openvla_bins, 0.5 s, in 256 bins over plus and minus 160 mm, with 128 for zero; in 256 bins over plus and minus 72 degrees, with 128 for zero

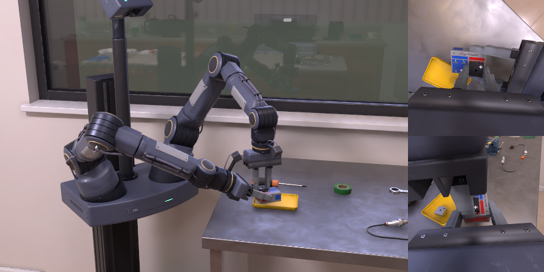R 187 181 1569, 87 31 38, 30 28 -91, 49. L 182 158 1573, 1 95 30, -95 10 -28, 28. Camera 744, -1 -95 -30

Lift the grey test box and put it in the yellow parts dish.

128 136 130 127 127 130 92 128 118 125 128 128 128 0
